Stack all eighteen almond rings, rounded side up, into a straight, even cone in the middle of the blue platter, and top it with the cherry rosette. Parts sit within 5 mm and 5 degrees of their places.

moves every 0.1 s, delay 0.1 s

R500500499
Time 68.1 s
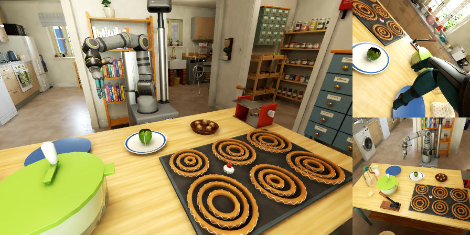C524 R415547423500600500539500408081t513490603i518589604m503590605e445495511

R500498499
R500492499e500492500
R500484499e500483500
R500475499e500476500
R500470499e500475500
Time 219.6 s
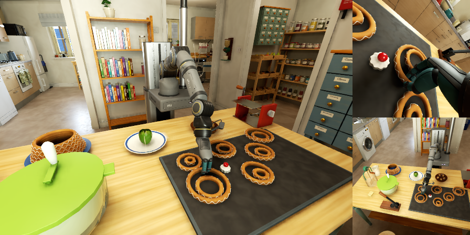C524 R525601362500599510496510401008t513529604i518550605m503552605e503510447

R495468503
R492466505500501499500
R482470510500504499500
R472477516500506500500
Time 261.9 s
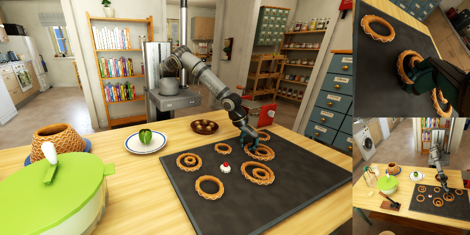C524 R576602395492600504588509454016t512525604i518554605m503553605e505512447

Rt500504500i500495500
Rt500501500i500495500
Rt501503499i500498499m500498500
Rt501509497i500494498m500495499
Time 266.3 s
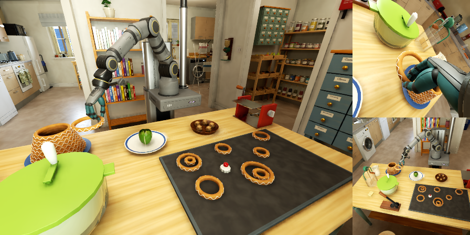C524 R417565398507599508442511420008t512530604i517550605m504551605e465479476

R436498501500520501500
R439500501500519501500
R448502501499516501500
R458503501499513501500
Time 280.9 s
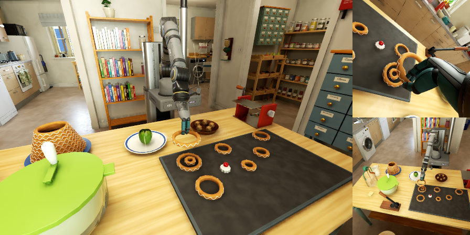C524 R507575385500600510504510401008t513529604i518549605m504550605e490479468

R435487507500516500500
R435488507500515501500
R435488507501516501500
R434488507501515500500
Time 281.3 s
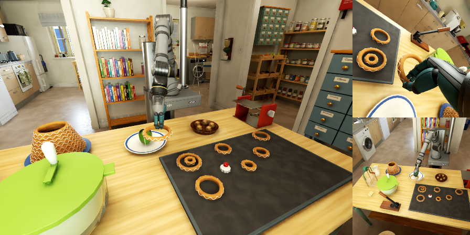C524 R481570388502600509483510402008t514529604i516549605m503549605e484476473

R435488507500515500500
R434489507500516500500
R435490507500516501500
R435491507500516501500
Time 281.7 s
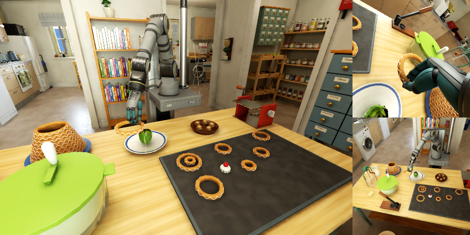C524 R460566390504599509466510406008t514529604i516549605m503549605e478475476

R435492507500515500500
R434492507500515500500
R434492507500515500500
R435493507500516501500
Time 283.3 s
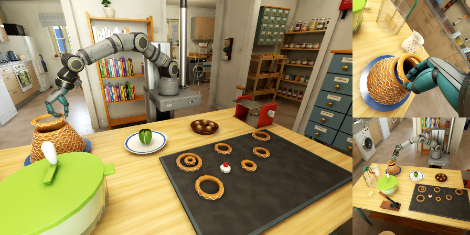C524 R382563398509599506417511446008t513529604i518549605m503549605e452495466

hold
hold
R501505497
R502512496
R502515496
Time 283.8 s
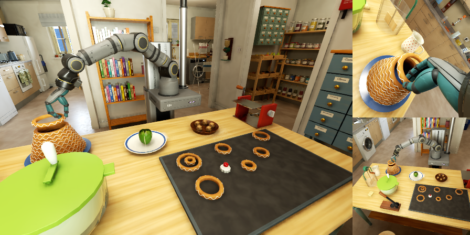C524 R382564398508599506417510446008t513529604i518549605m503549605e452495466

R501513498
R501509499
R501506500
R501503500
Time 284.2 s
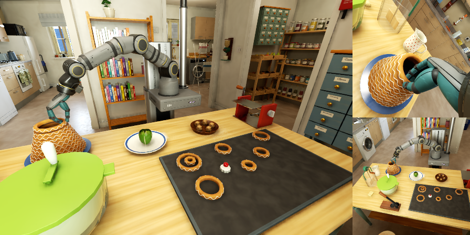C524 R382569397508599506417510446008t513529604i518549605m503549605e451497465

Rt500512496i499492497m500496498
R500501500t500504499i500497499m500499499
Rt500499500i500501500m500501500
Rt500499500i500501500m500501500
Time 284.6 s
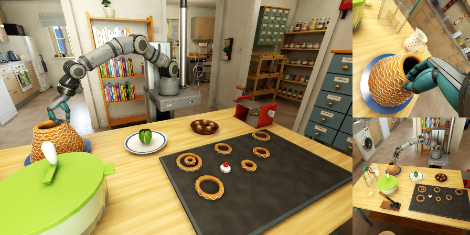C524 R382570397508599506417510446010t513528604i518550605m503550605e451498464

Rt500498500i500502500m500502500
Rt500498500i500502500m500502500
Rt500496500i500505500m500504500
Rm500504500
hold
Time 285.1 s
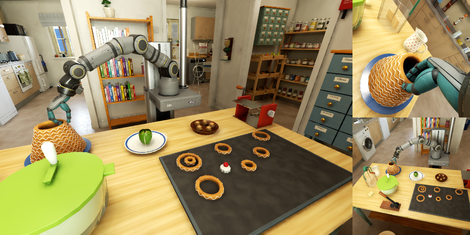C524 R382570397508599506417510446017t513524605i518554605m503554605e451498464

hold
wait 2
R501494499
R502488498500499500500
R507481494500497500500
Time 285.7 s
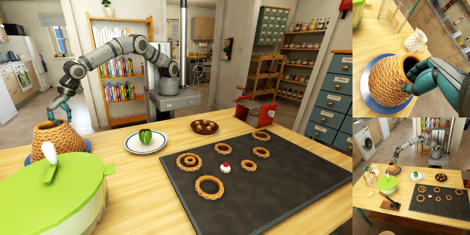C524 R382570397508599506417510446021t513523604i518556605m503556605e451497464

R514478490500494500500
R526482482500489500500
R536489474500484500500
R546498469500480500500
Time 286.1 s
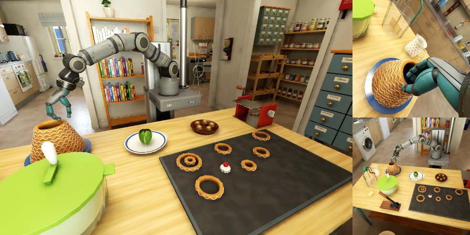C524 R385564395508600506419510442021t513523604i518556605m503556605e453495465

R550503468500479500500
R552505470500478500500
R553507473500477499500
R553508475500477499500
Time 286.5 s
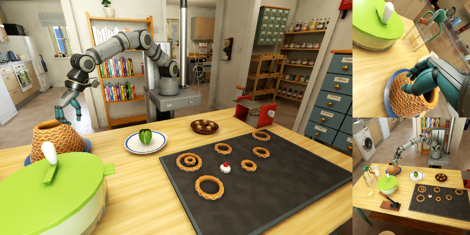C524 R404563383506600508438510422021t513523604i518556605m503556605e457493464

R554509478500477500500
R554509481500477500500
R554510483500477500500
R555511486500477499500
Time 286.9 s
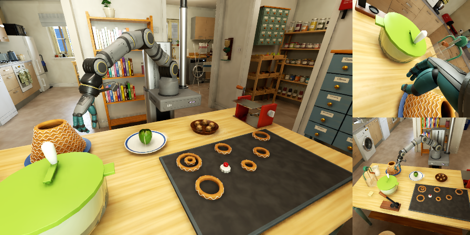C524 R423566375503599510463510408021t513523604i518556605m503556605e460492463

R555512489500477499500
R556513492500477499500
R556514495500477500500
R556515497500478500500
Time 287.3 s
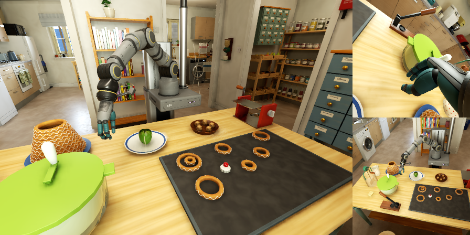C524 R443571371501599510491510401021t513523604i518556605m503556605e461492462

R556515500500478500500
R557516503500477499500
R558517505500477499500
R558518508500477499500
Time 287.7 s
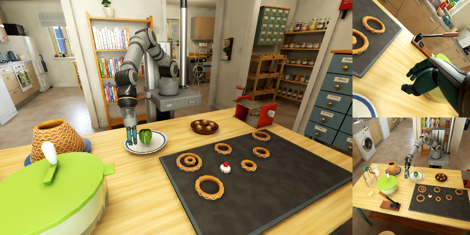C524 R463576371497599510519510402021t513523604i518556605m503556605e463492461

R558518511500477499500
R558519514500477500500
R557520516500478500500
R553521516500480500500
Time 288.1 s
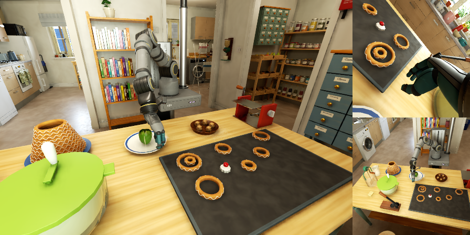C524 R484583375495599509546510412021t513523604i518556605m503556605e464494459

R545520516500483499500
R532516512500487499500
R520513508500492499500
R510507503500496500500
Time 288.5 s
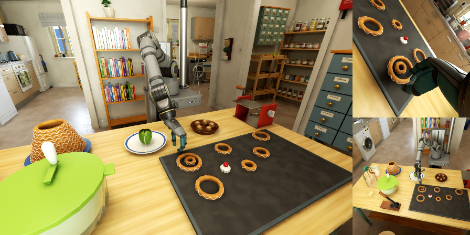C524 R501590380493600507565510425021t513523604i518556605m503556605e466496456

hold
hold
hold
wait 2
R499500500
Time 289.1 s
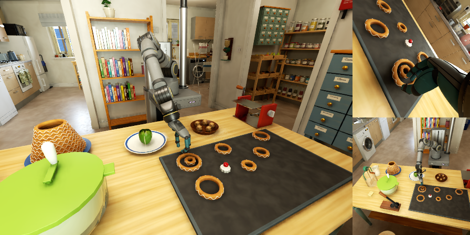C524 R503592381493600507568510427021t513523604i518556605m503556605e466497456

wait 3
R499509501
R499519502
R499522502
R500518500
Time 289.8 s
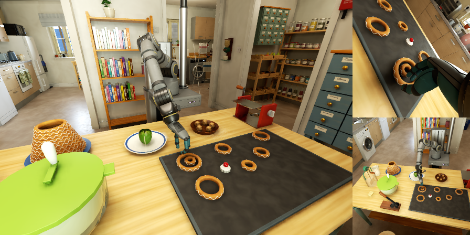C524 R503595382493600507568510427021t513523604i518556605m503556605e466499455

R503510496
R506505493
R508501491
R508500492
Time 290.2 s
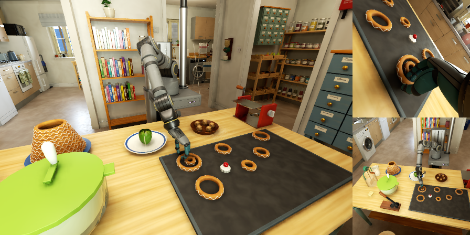C524 R504600381493600507568510427021t513523604i518556605m503556605e466502452

R502500498
R497499504
R493500508
R493501507
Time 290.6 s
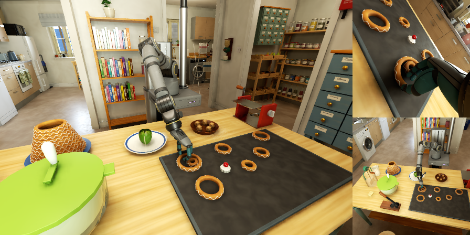C524 R505600380493599507567510427021t513522605i518556605m503556605e467503452

R495503505
R497504502
R500505501
R500505500
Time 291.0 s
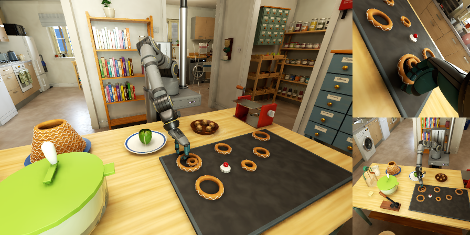C524 R503601381493600507568510427021t513522605i518556605m503556605e466502453

hold
hold
Ri500501500
Rt500506500i500496500m500496500
hold
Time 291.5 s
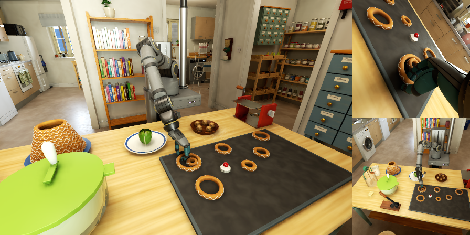C524 R503602381493600507568510427021t513522605i518555605m503556605e466503452

Ri500496500m500495500
Rt499505500i500495500m500495500
Rt499501500i500495500m501500500
Rt499500500i500495500m500501500
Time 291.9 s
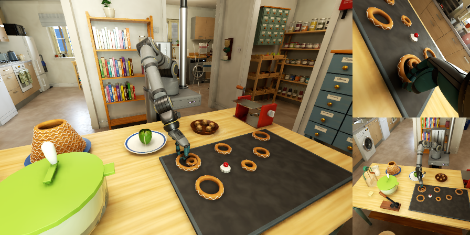C524 R503602381493600507568510427011t513527605i518551606m503552606e466503452

Rt500507498i500497499m500497499
Rt501514495i500494497m500495498
Rt502519493i499491496m500493498
Rt502517494
R500501500i499490496
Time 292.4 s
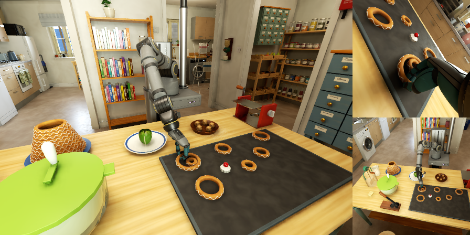C524 R503602382493600507568510427009t513529604i517550605m503551605e466503452

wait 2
R500496500
R499491500
R497482499500501500500
R494476499500503500500
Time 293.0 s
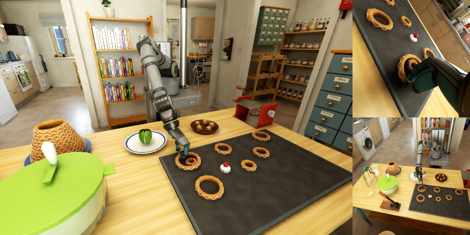C524 R503600382493599507568510427008t513529604i517550605m503551606e466502453

R485472498500506499500
R475472497501510499500
R462473496501515500500
R453474496500519500500
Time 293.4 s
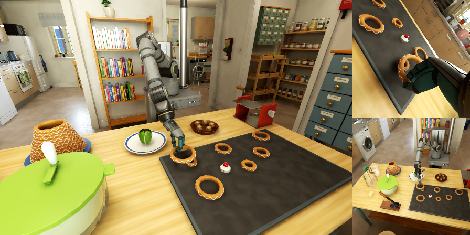C524 R497590381494600508561510421008t513529604i517550605m503551606e465497457

R447475496500521500500e491484518
R444476497500522500500
R444476498500522500500
R445477499500522500500
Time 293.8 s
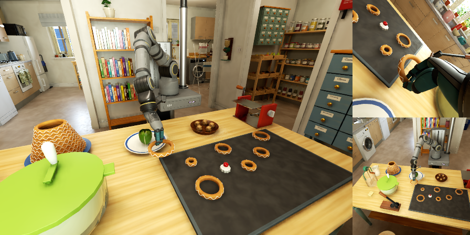C524 R478581379497600509538510408008t513529604i517550605m503551606e462491463

R444478501500523501500
R445479502500523501500
R445479503500523501500
R445480504500522500500
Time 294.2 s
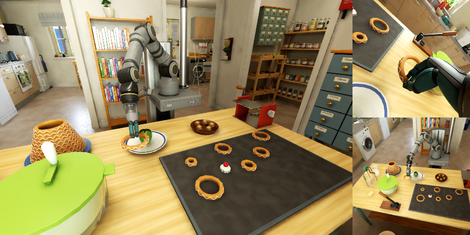C524 R458574379499600510511510401008t513529604i517550605m503551606e462486468

R445481505500522500500
R445482507500522500500
R446482508500522500500
R446483509500523501500
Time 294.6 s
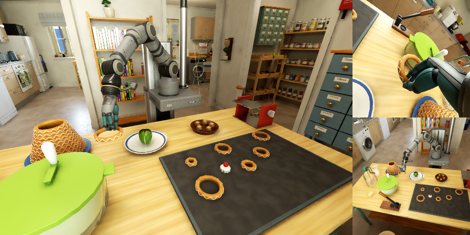C524 R438567381503600510483510402008t513529604i517550605m503551606e461484470

R446484511500523501500
R446485512500523501500
R446486514500522500500
R446487514500522500500
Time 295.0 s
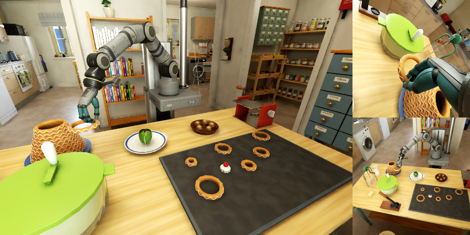C524 R418561385505600508456510411008t513529604i517550605m503551605e460485470

R447491515500522500500
R448494516501522501500
R450498518501522501500t501516494i500491497m500494497
R452500518500521501500
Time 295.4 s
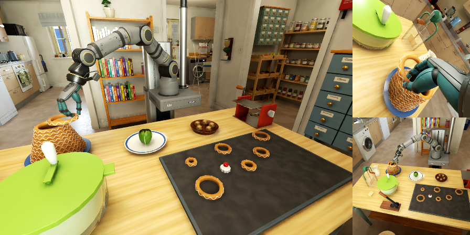C524 R399558390508599507433510426008t513529604i517550605m503551605e457488469

R458502516500518501500
R466504513500515501500
R476506509500510501500
R485507506500507500500
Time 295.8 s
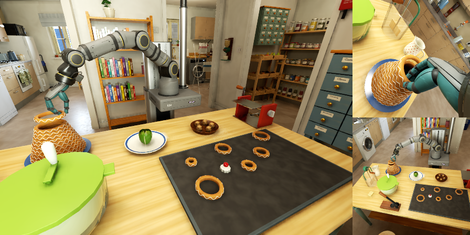C524 R385559395509599506420510441008t513529604i518550605m503551605e453493466

R492504504
hold
hold
R501500499500500501500
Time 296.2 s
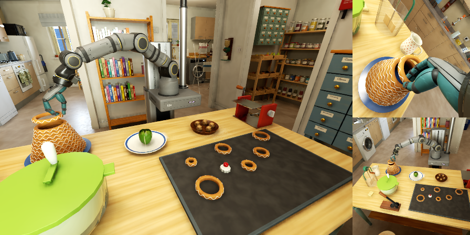C524 R381561397509599505416511446008t513529604i518550605m503551605e452496466

R501500499
hold
hold
R500499496
R500499493
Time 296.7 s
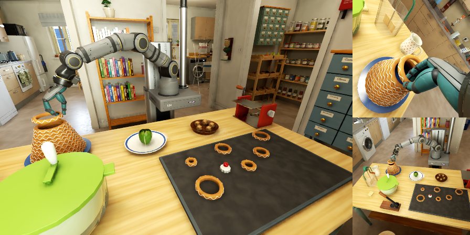C524 R381561397508600505416510446008t513529604i518550605m503551605e452495465

R500500494
R500501497
R501504499
R502507500
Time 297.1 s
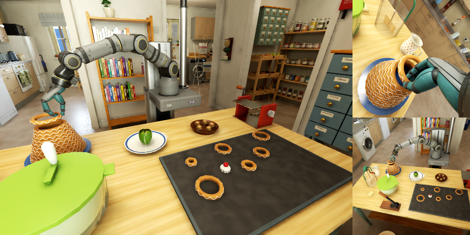C524 R381561395508599505416510446008t513529604i518550605m503551605e451497464

R503510501
R502510501
R502510501
R502510500
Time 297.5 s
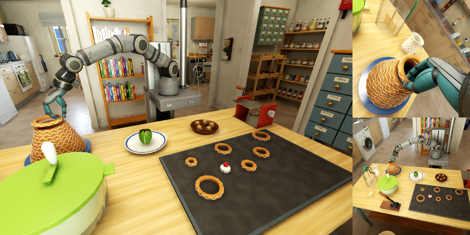C524 R381564396508599505416510446008t513529604i518550605m503551605e452497464

R502507500
R501505500
hold
hold
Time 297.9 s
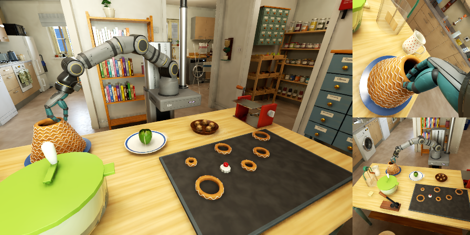C524 R382567396508600505416510446008t513529604i518550605m503551605e452498464

R500499500
R500497500
hold
R500497500
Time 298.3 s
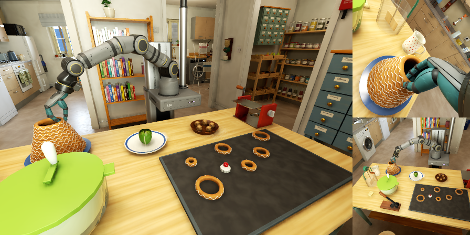C524 R382567396508599505416510446008t513529604i518550605m503551605e451498464

R500498501
R499499501
R499501501
R500503500
